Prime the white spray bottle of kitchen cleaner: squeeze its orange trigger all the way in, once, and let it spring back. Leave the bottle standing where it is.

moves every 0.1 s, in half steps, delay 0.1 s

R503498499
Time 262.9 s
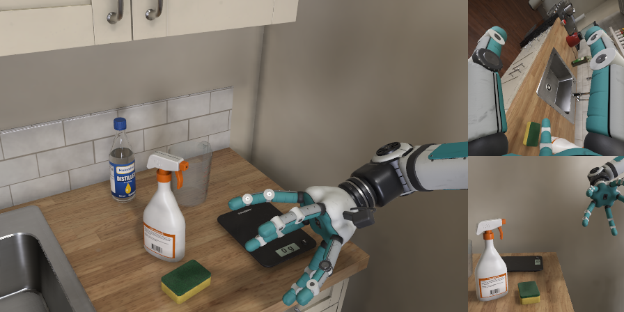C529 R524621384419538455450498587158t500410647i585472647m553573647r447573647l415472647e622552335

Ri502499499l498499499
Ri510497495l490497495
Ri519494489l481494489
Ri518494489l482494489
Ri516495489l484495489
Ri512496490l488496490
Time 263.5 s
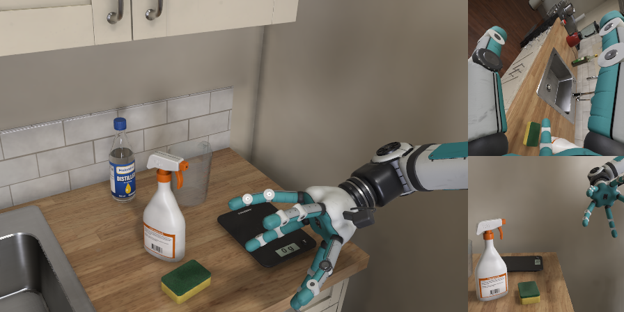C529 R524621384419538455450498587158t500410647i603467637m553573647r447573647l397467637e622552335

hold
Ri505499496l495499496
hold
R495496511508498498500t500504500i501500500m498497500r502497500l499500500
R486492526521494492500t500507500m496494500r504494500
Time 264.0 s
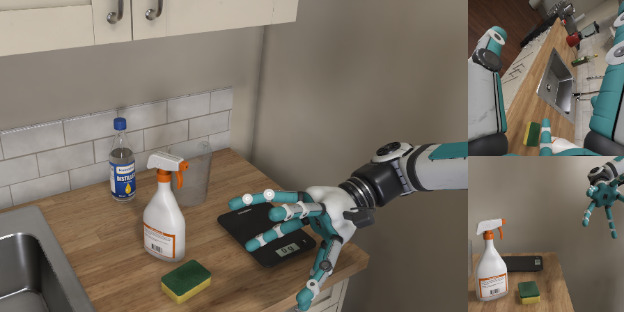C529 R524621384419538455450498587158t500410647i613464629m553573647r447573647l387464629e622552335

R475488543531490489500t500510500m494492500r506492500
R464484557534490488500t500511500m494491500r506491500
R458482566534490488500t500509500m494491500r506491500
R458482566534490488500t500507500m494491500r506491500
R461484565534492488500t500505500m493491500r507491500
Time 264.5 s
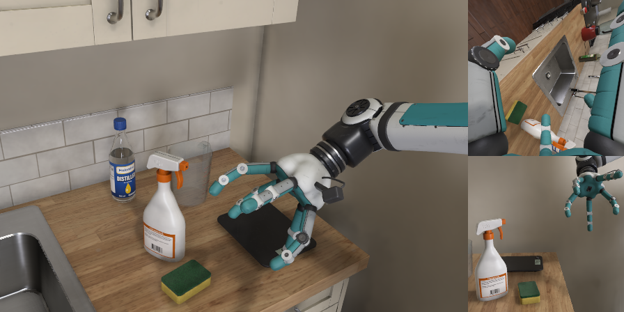C529 R515618399429558461441480578133t500425647i613464629m544560647r456560647l387464629e617552342

R461484565534492488500t500505500m497497500r503497500
R461484565534492488500t500506500m497497500r503497500
R459486564534492488500t500501500m500500499r500500499
R459486564532492490500t500505501i498500501m494492500r506492500l502500501
R459488564532490490500t500498500i500499500m500499500r500499500l500499500
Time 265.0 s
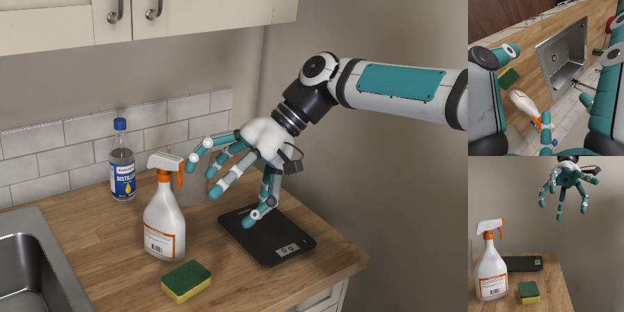C529 R504615417439576477431465564118t500431647i613464629m539554647r461554647l387464629e608555353

R459490564534490488500t500502499i501500499m500499500r500499500l499500499
R459490564534492488500t500504499i501500499m499498500r501498500l499500499
R459492564534492488500t500503500m501501500r499501500
R459494564532492490500
R460496563532492490500m501502500r499502500
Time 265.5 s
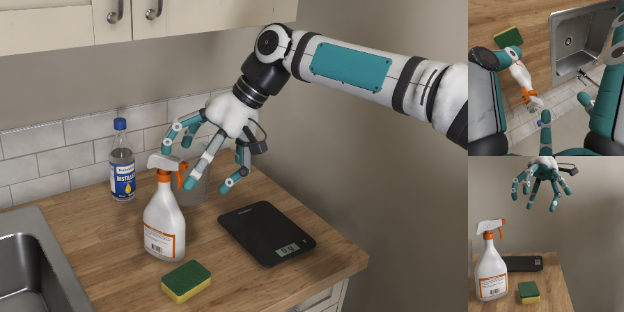C529 R491613437451587498421457543112t500435647i612464630m538551647r462551647l388464630e593564365

R463498562534492488500
R465500556535490489500
R469500549535490489500
R476500537534490488500
R483502527534492488500
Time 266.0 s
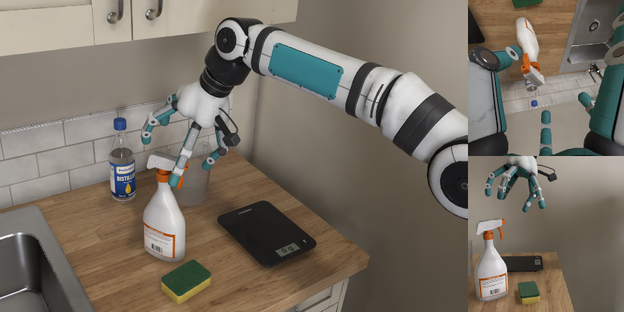C529 R482614452460589520413456523114t500435647i612464629m538552647r462552647l388464629e583571371

R490502515526494493500
R500498504
hold
R504498500
hold
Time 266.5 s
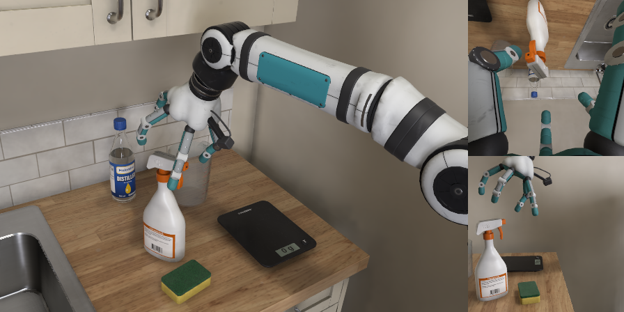C529 R480614455463588531411458514114t500435647i612464629m538552647r462552647l388464629e580572370

R499512502
R491530506
R485550512
R482560517
R482562517
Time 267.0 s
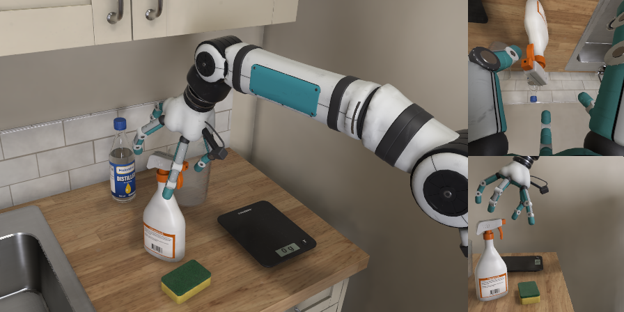C529 R477623457463588531410458514114t500435647i612464629m538552647r462552647l388464629e579575371

R484556514
R488546511
R491538511
R495530508
R497524505
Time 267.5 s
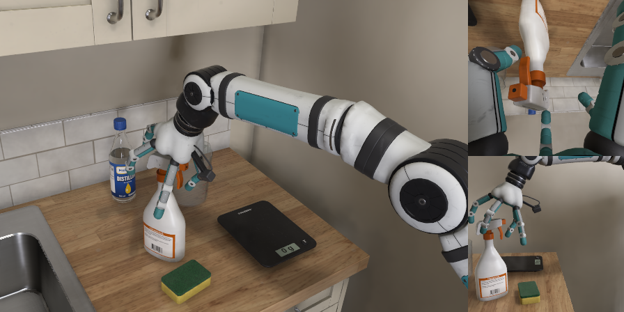C529 R473636461463588531410458514114t500435647i612464629m538552647r462552647l388464629e574580375

R501512503
R502502501
hold
R503498499
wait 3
R506494499
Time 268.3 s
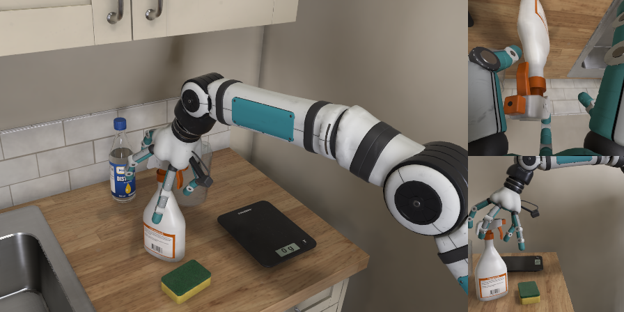C529 R472639462463588531411458514114t500435647i612464629m538552647r462552647l388464629e573582376

hold
R506496499
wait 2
Rt500503500m499499500r501499500
Rt500506500m497496500r503496500
Rt500509500m495493500r505493500
Rt500510500m494491500r506491500
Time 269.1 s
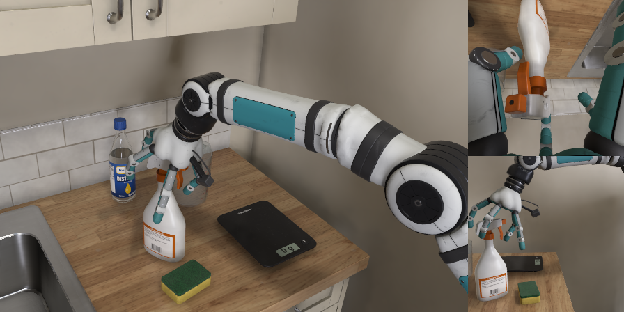C529 R472639462463588531411458514111t500437647i612464629m537552647r463552647l388464629e573581376

Rm493490500r507490500
Rt500499500m493490500r507490500
Rm493490500r502498500
Rm493490500r499501500
Rt500507499m498497499r502496499
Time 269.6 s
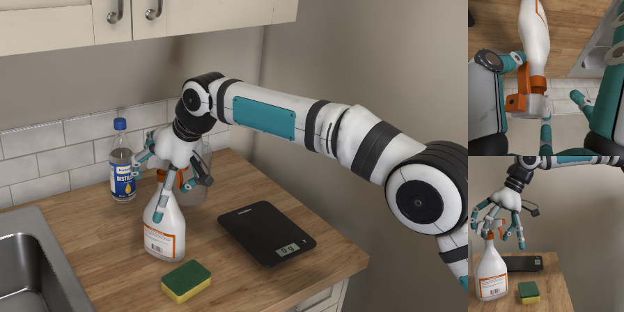C529 R472639462463588531411457514089t500442647i612464629m528538647r469542647l388464629e573581376

Rt500517497i496501504m495493497r508488497l504501504
Rt500525494i494502505m491489494r514481494l506502505
Rt500525494m491487495r514479494
Rt500524493i494502505m491488495r515475492l506502505
Rt500522494i494502505m494491498r514474493l506502505
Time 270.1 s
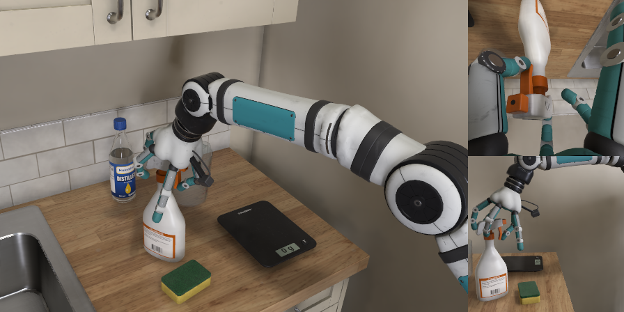C529 R472639462463588531411457514066t500454645i607466634m517523642r474541646l393466634e573581376

Rt500522494i494502504r513474493l506502504
Rt500522493i494502504m497496499l506502504
Ri494502504r511474492l506502504
Ri493502504l507502504
hold
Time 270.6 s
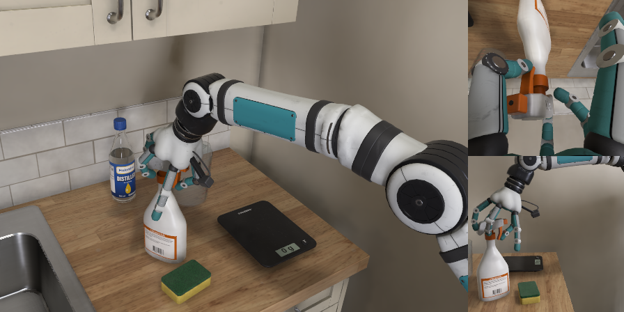C529 R472639462463587531411457514057t500456646i599468640m512516640r476539646l401468640e574581376

R506494499i495502503l506502503
Ri495502503l505502503
hold
hold
Rt500515495i499500500r509482495
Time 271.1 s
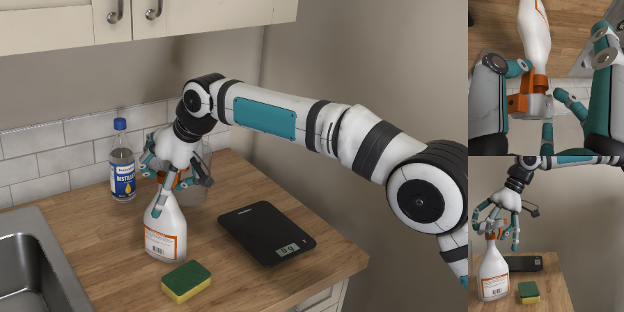C529 R472639462463587531411457514057t500456646i591471645m511515639r476539646l410471645e574581376

Rt500505499i501500499r502494499l499500499
Rt500499500r499500500
Rm501501500r499500500
Rt500502499r500499499
Rm501502500
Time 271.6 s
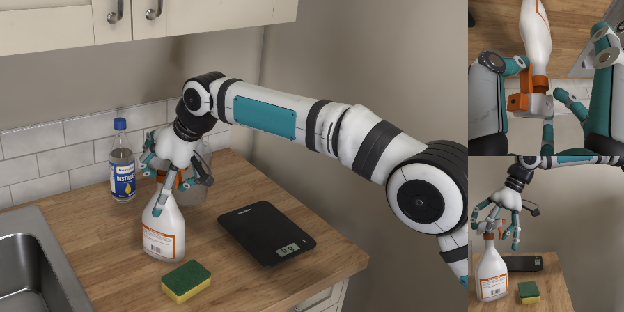C529 R473638462463588531410458514066t500449647i591471644m512516639r473545647l409471644e574581376

R503498499500500500500t500502499m502503500r500497499
Rt500498500i508497496m508511504r497499500l492497496
Rt500494500i512496493m514519506r493501500l485495491
Rt500490500i513495492m518525506r490505499l485495490
Rt500486500i512496491m517524504r488508499l488496491
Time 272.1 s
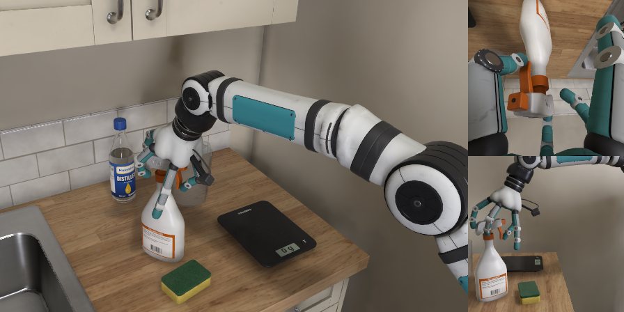C529 R473638462464588531410458514081t500445646i600468640m521529644r469546647l399468639e573582376

Rt500487500i510496492m514519502r491509500l491497493
Rt500489500i507498493m511515500r494509500l494498495
Rt500491500m509512500r495509500l497499497
Rt500495500r497506500l499499499
Rt500498500i504499496r499502500l498499498
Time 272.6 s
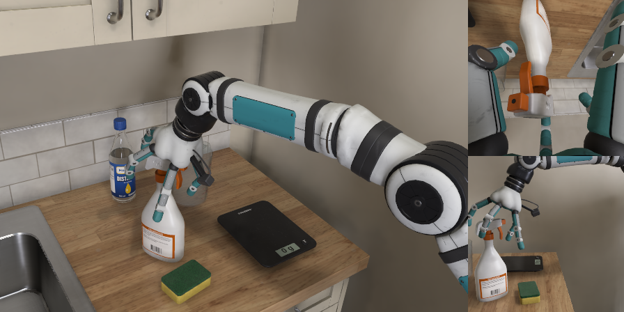C529 R473638462463588531410458514127t500427646i609465633m540555647r457559646l389464631e573581376

Rt500501500i504499496l497499497
Rt500502500i504499496r501498500
R504496498i504498496l499500499
R508488495i504498496r501499500
R510476492l498499498
R515460488i504499496
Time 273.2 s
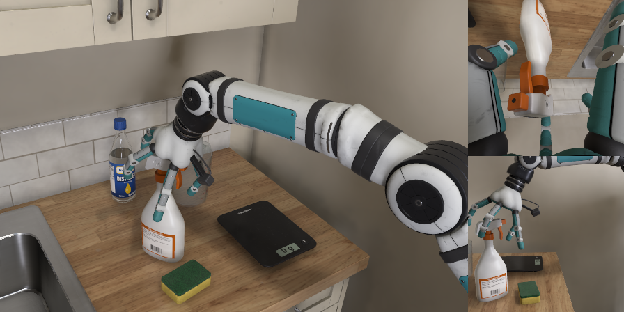C529 R473638461463588531410458514128t500428646i610464632m542558647r457559646l389464631e574581376

R521448482
R529436476l499500499
R534430472
R534434472
R530446474
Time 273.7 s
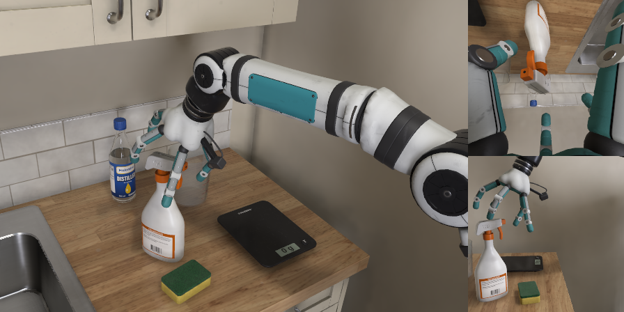C529 R478624456463588531411458514128t500428646i611464631m542558647r457559646l388464630e579573371

R528460478
R523470482l498499498
R516482489
hold
R503498499l499500499
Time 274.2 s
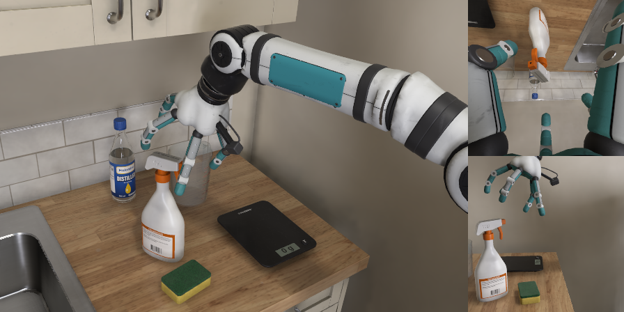C529 R484614451463588531411458514128t500428646i611464631m542558647r457559646l388464630e585568366

hold
hold
hold
hold
hold
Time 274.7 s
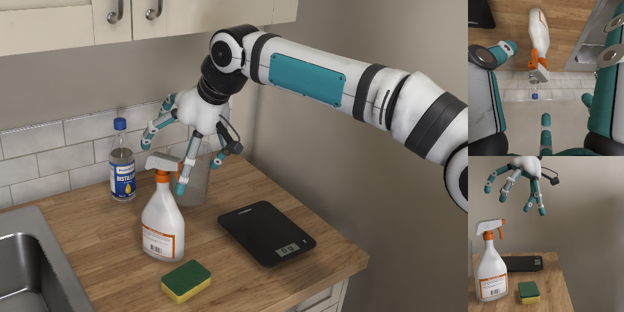C529 R484614451463588531410458514128t500428646i611464631m542558647r457559646l387464629e585568366

hold
hold
hold
hold
hold
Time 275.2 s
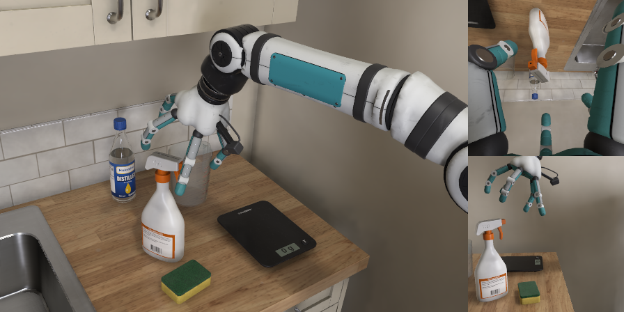C529 R484614451463588531410458514128t500428646i611464631m542558647r457559646l387464629e585568366

done
